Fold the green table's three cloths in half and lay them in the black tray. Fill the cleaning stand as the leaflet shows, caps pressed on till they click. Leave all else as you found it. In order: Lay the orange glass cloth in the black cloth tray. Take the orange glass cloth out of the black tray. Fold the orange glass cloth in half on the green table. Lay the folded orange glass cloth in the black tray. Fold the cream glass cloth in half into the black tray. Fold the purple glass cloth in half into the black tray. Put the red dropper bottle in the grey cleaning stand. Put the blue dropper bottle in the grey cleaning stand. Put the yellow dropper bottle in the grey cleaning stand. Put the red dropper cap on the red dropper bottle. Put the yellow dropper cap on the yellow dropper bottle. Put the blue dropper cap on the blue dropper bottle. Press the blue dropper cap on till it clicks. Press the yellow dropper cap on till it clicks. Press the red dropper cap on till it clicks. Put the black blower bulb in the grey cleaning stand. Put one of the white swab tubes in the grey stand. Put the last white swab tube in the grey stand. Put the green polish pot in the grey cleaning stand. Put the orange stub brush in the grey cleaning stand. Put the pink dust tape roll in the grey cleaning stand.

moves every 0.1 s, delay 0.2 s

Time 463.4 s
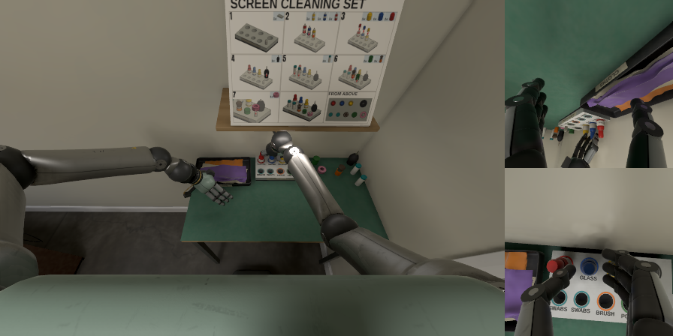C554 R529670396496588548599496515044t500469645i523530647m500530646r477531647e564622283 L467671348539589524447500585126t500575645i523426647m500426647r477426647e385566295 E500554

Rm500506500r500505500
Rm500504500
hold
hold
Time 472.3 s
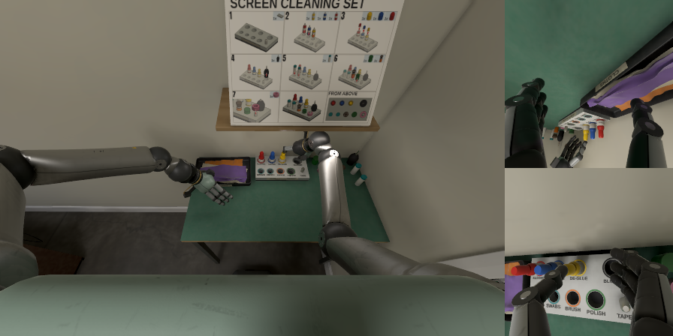C554 R555668397480584550598521504065t500458645i523541647m500541647r477541647e563625278 L467671348539589524447500585126t500575645i523426647m500426647r477426647e385566295 E500554

R501503499
R502504499
R502505499t500500501
R502506499t500501501
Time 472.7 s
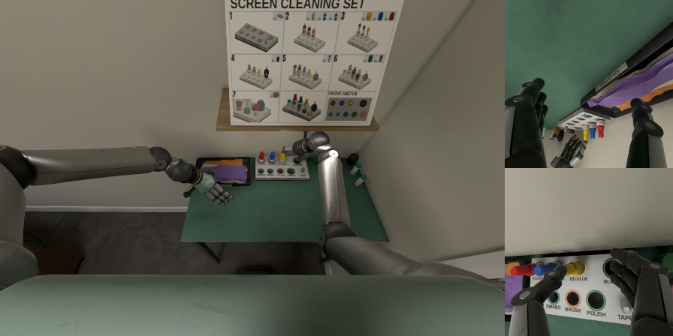C554 R555669397480584550598521504067t500457645i523541647m500541647r477541647e563625279 L467671348539589524447500585126t500575645i523426647m500426647r477426647e385566295 E500554

R502506499
R501506498t500504501
Rt500505500
hold
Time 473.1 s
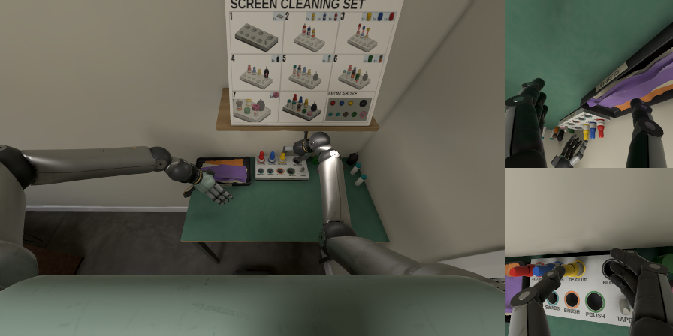C554 R555669398479583551597522504069t500454645i523541647m500541647r477541647e563625279 L467671349539589524447500585126t500575645i523426647m500426647r477426647e385566296 E500554

Rt500506500
Rt500506500
Rt500507500
hold
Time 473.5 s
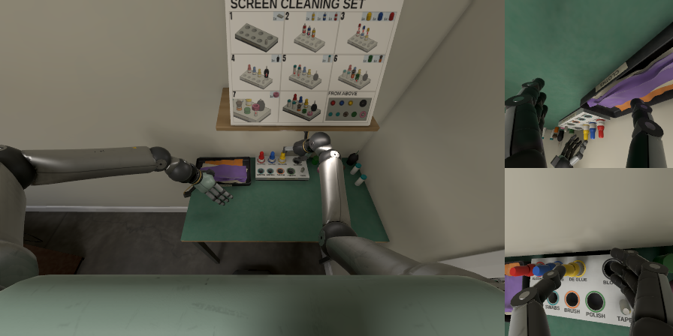C554 R555669398479583551597522504068t500455645i523541647m500541647r477541647e563625279 L467671349539589524447500585126t500575645i523426647m500426647r477426647e386566295 E500554

hold
R501506498t500507501
hold
R501505498
R500502498t500507500
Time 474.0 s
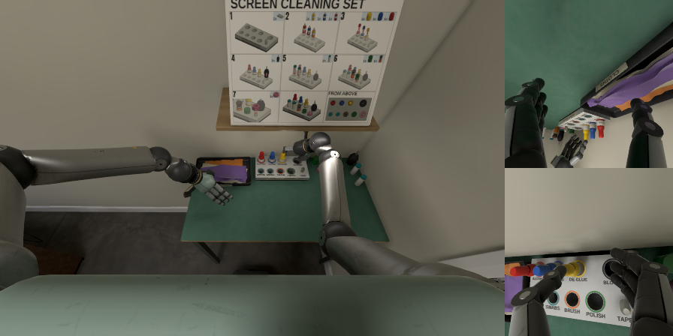C554 R555669398479583551597522504067t500456645i523541647m500541647r477541647e563625279 L467671349539589524447500585126t500575645i523426647m500426647r477426647e386566296 E500554

R499500499
R499498499
R500497498
R500496498
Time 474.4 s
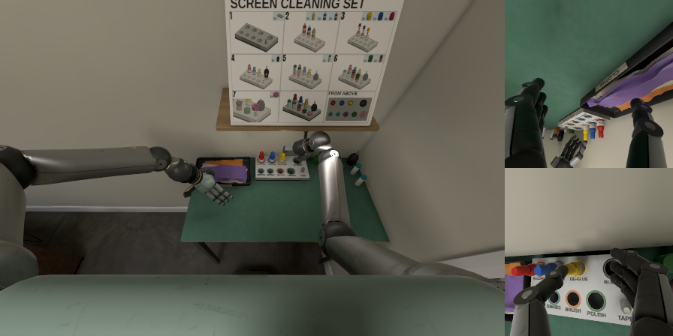C554 R555668397479584550597522504064t500459645i523541647m500541647r477541647e562624279 L467671348539589524447500585126t500575645i523426647m500426647r477426647e385566295 E500554

Rt500501500
Rt500497500
R501499499t500496500
Rt500496500
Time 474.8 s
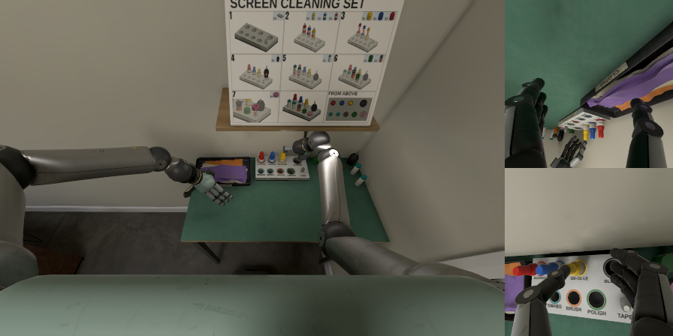C554 R554668397480584550598521504061t500462645i523541647m500541647r477541647e562625278 L467671348539589524447500585126t500575645i523426647m500426647r477426647e385566295 E500554

R500498499t500499500i500498500m500498500r500498500
R496495497500502497500
R490492495500505495500
R484491494501507493500
R479492494501507493500
